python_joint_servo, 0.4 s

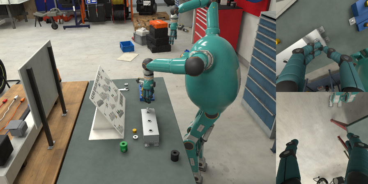R joints 5 140 18 117 -41 76 123, 324 -298 258, 0 0 -100, 0 100 0, 126, tips 0 -75 146, 12 74 147, -12 74 147. L joints 100 120 -98 131 -80 75 -71, 277 433 99, 1 -1 -100, -16 -99 1, 3, tips 0 11 145, 12 -10 147, -12 -9 146. Torso joints 477. Base. Camera -147 1553 830, 35 -80 -49, -92 -38 -4
right.servo_j([0.095, 2.449, 0.309, 2.048, -0.710, 1.322, 2.144])
right.gripper.move(0.126)
right.move_thumb(0.000, -0.075, 0.146)
right.move_index(0.012, 0.074, 0.147)
right.move_middle(-0.012, 0.074, 0.147)
left.servo_j([1.740, 2.098, -1.717, 2.281, -1.396, 1.311, -1.241])
left.gripper.move(0.003)
left.move_thumb(0.000, 0.011, 0.145)
left.move_index(0.012, -0.010, 0.147)
left.move_middle(-0.012, -0.009, 0.146)
torso.move(0.477)
base.move(0.000, 0.000, 0.000)

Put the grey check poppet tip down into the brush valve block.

right.servo_j([0.098, 2.449, 0.308, 2.049, -0.711, 1.323, 2.145])
left.servo_j([1.713, 2.236, -1.738, 2.154, -1.371, 1.332, -1.188])
left.gripper.move(0.000)
left.move_thumb(0.000, 0.005, 0.143)
left.move_index(0.012, -0.005, 0.145)
left.move_middle(-0.012, -0.005, 0.145)
